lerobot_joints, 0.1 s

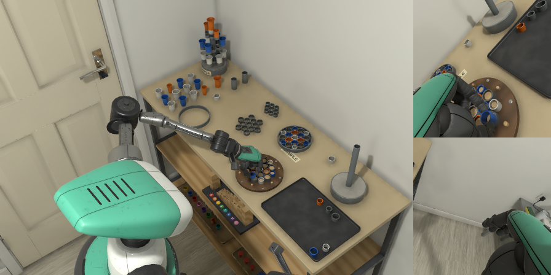R joints 77 68 -43 129 70 -95 52, 454 -229 262, 0 0 -100, 100 0 0, 96, tips 15 -12 123, 21 106 124, 4 106 125, -13 107 122, -28 104 102. L joints 22 97 -31 121 58 -41 49, 473 379 68, 3 -1 -100, -100 -6 -3, 8, tips 15 -30 124, 16 -61 125, 7 -45 64, -10 -42 58, -22 -41 53. Torso joints 221. Base. Camera 154 -680 1395, 11 69 -71, 97 -23 -8
{"right_j1.pos": 76.6, "right_j2.pos": 68.0, "right_j3.pos": -42.5, "right_j4.pos": 129.3, "right_j5.pos": 69.5, "right_j6.pos": -94.6, "right_j7.pos": 51.9, "right_grip.pos": 100, "right_thumb_x.pos": 14.9, "right_thumb_y.pos": -12.0, "right_thumb_z.pos": 123.1, "right_index_x.pos": 21.1, "right_index_y.pos": 105.6, "right_index_z.pos": 124.2, "right_middle_x.pos": 3.9, "right_middle_y.pos": 106.3, "right_middle_z.pos": 125.3, "right_ring_x.pos": -12.5, "right_ring_y.pos": 106.7, "right_ring_z.pos": 121.6, "right_little_x.pos": -28.2, "right_little_y.pos": 104.3, "right_little_z.pos": 102.2, "left_j1.pos": 22.2, "left_j2.pos": 96.8, "left_j3.pos": -30.6, "left_j4.pos": 120.6, "left_j5.pos": 57.8, "left_j6.pos": -41.2, "left_j7.pos": 49.2, "left_grip.pos": 9, "left_thumb_x.pos": 15.1, "left_thumb_y.pos": -29.7, "left_thumb_z.pos": 124.2, "left_index_x.pos": 15.9, "left_index_y.pos": -61.4, "left_index_z.pos": 125.5, "left_middle_x.pos": 6.6, "left_middle_y.pos": -44.7, "left_middle_z.pos": 64.4, "left_ring_x.pos": -9.7, "left_ring_y.pos": -41.7, "left_ring_z.pos": 57.7, "left_little_x.pos": -21.9, "left_little_y.pos": -41.5, "left_little_z.pos": 52.5, "t1.pos": 221.1, "forward.pos": 0.0, "left.pos": 0.0, "turn_left.pos": 0.0}

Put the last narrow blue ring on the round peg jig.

{"right_j1.pos": 76.9, "right_j2.pos": 67.8, "right_j3.pos": -42.4, "right_j4.pos": 129.2, "right_j5.pos": 69.6, "right_j6.pos": -94.9, "right_j7.pos": 51.8, "right_grip.pos": 100, "right_thumb_x.pos": 14.9, "right_thumb_y.pos": -12.0, "right_thumb_z.pos": 123.1, "right_index_x.pos": 21.1, "right_index_y.pos": 105.6, "right_index_z.pos": 124.3, "right_middle_x.pos": 3.9, "right_middle_y.pos": 106.3, "right_middle_z.pos": 125.3, "right_ring_x.pos": -12.6, "right_ring_y.pos": 106.7, "right_ring_z.pos": 121.6, "right_little_x.pos": -28.2, "right_little_y.pos": 104.3, "right_little_z.pos": 102.2, "left_j1.pos": 24.7, "left_j2.pos": 101.0, "left_j3.pos": -36.2, "left_j4.pos": 119.8, "left_j5.pos": 58.4, "left_j6.pos": -36.7, "left_j7.pos": 50.7, "left_grip.pos": 0, "left_thumb_x.pos": 16.1, "left_thumb_y.pos": -36.8, "left_thumb_z.pos": 122.5, "left_index_x.pos": 16.8, "left_index_y.pos": -54.2, "left_index_z.pos": 123.5, "left_middle_x.pos": 6.6, "left_middle_y.pos": -44.7, "left_middle_z.pos": 64.3, "left_ring_x.pos": -9.8, "left_ring_y.pos": -41.1, "left_ring_z.pos": 57.9, "left_little_x.pos": -21.5, "left_little_y.pos": -41.1, "left_little_z.pos": 52.8, "t1.pos": 219.6, "forward.pos": 0.0, "left.pos": -0.1, "turn_left.pos": 0.0}
